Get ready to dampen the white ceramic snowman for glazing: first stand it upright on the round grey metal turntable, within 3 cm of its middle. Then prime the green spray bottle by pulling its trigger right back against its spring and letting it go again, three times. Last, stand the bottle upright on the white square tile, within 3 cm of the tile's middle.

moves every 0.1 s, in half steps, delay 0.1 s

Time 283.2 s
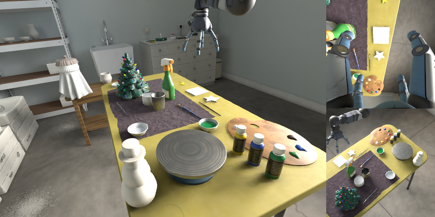C527 R547536489497600506596504471150t500414647i586500647m500586647r414500647e568489423

hold
R495502484500498500500t500504500i496500500m500496500r504500500
R490506460503496501500t500507500i493500500m500493500r507500500
R481510430505492501500t500510500i490500500m500490500r510500500
R474514406505490501500t500510500i490500500m500490500r510500500
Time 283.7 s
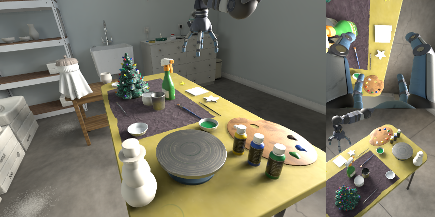C527 R546537484497600507596505473144t500420647i580500647m500580647r420500647e568492420

R467516391505486501500t500509500i490500500m500490500r510500500
R466514385507482503500t500506500i490500500m500490500r510500500
R463512384507480503500t500505500i489500500m500489500r511500500
R460512384505478504500t500505500i496500500m500496500r504500500
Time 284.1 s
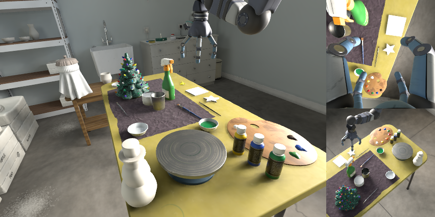C527 R540539463495599512598507483123t500430647i569500647m500569647r431500647e570503400

R457508386505474504500t500507500i496500500m500496500r504500500
R455506387506470506500t500499500
R452504389504468507500t500505500i484500499m500484499r516500499
R448502391502466508500t500499500i500500499m500500499r500500499
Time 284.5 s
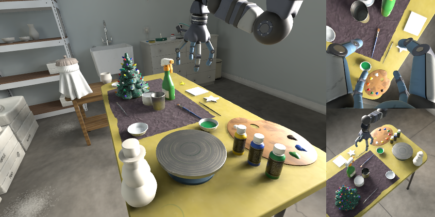C527 R529541435488598515599511505111t500435647i562500647m500562647r438500647e575509382

R445498393502462508500t500503500i501500500m500501500r499500500
R444498391502460508500t500502500
R444500391502460508500i502500500m500502500r498500500
R444500391502458508500
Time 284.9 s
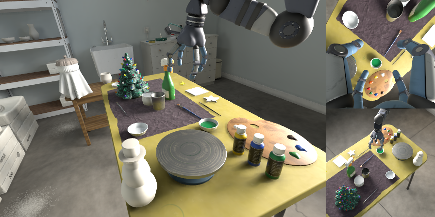C527 R518541412479597514593515532106t500438647i560500647m500560647r440500647e581510372

R446500390501458509500
R446500390499458510500
R447500389499460510500
R448502387499462510500
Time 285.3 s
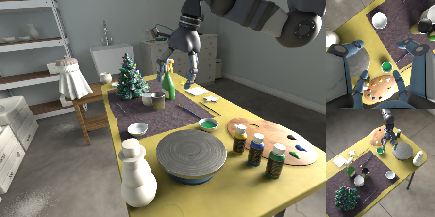C527 R506541388471595508578519559106t500439647i561500647m500561647r439500647e584510370

R450502386497462511500
R452504386497464511500
R455504387496466509500
R455504387495468510500
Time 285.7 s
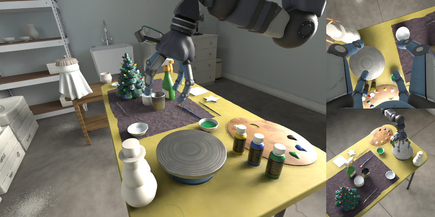C527 R496541364463593499558524578106t500439647i561500647m500561647r439500647e581510370

R457502393495472510500
R462502402495476508500
R466502413495480508500
R472502426496484505500
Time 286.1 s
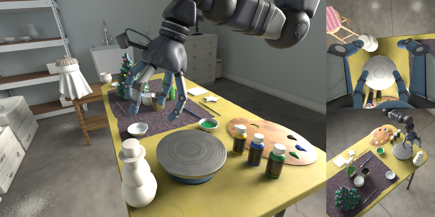C527 R488542342459590489540529587106t500439647i561500647m500561647r439500647e575510367

R478502441496488505500
R480500451496492505500
R489502469498494504500
R493500485
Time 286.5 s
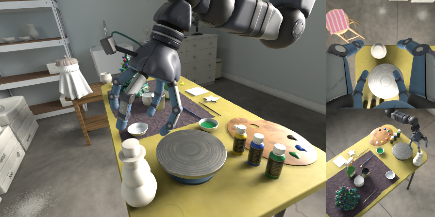C527 R484542331457589484533532589106t500439647i561500647m500561647r439500647e570509364

hold
hold
R500504500
R498524497t500504500i496500500m500496500r504500500
R497546495t500505500i495500500m500495500r505500500
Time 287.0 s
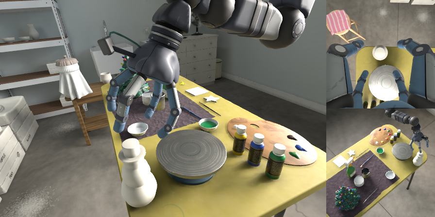C527 R483543329457588482531533589106t500439647i561500647m500561647r439500647e569509364

R494560494i495500500m500495500r505500500
R491566493500498500500i495500500m500495500r505500500
R490568495t500502500i495500500m500495500r505500500
R488566496500500500500t500502500i495500500m500495500r505500500
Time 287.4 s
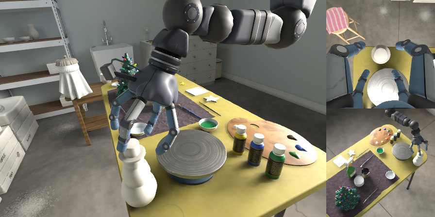C527 R482555328457589482531533589096t500443647i556500647m500556647r445500647e570509364

R490564495t500504500i495500500m500495500r505500500
R491560496t500504500i495500500m500495500r505500500
R493552497t500505500i495500500m500495500r505500500
R493540497t500505500i495500500m500495500r505500500
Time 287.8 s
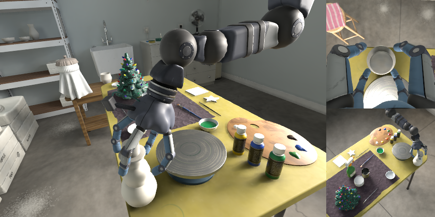C527 R480569327457589482531533589087t500447647i550500647m500550647r450500647e568508363

R496522498t500505500i495500500m500495500r505500500
Rt500505500i495500500m500495500r505500500
R500500500t500506500i495500500m500495500r505500500
Rt500506500i495500500m500495500r505500500
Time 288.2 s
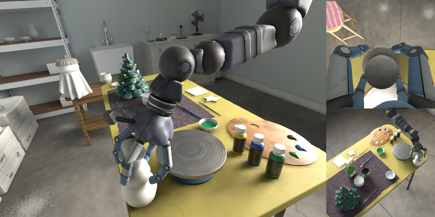C527 R478574326457589482531533589075t500453647i544500647m500544647r456500647e567508363

Rt500506500i495500500m500499500r505500500
R500500500t500506500i495500500r505500500
Rt500506500i495500500m500501500r500500499
Rt500506500i499500500r500500499
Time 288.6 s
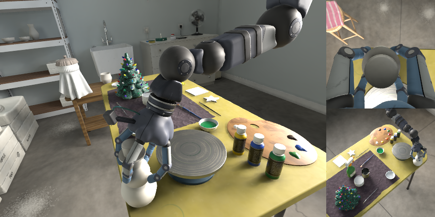C527 R479574326457589482531533589066t500460647i540500647m500542647r460500647e567508363

Rt500505498i494500498m500494498r507500498
Rt500512495i482500494m500481495r521500494
Rt500520492i471499488m500469489r532500489
Rt500522491i468499486m500467488r534500487
Ri468500487r533500487
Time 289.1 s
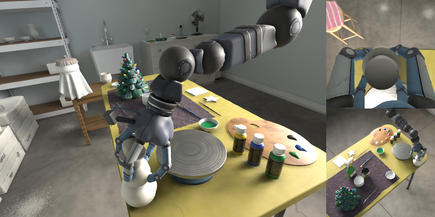C527 R479574326457589482531533589060t500465646i537500646m500540646r462500646e567508363

Rr532500487
Rm499469488
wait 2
R500476500
R500450500
R499424498
